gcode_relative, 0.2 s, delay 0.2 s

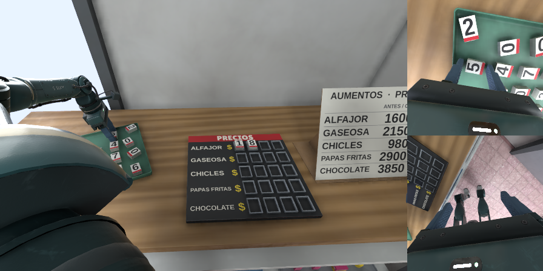R 396 -129 273, 0 0 -100, 0 -100 0, 110. L 316 701 24, 18 -11 -98, -53 -85 -1, 52. Base. Head 40 40. Camera 94 55 508, 59 49 -64, 64 -77 0

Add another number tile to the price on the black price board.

T2 G91 G1 X0.0 Y0.3 Z-0.3 A0.0 B0.0 C-0.5 S1.1
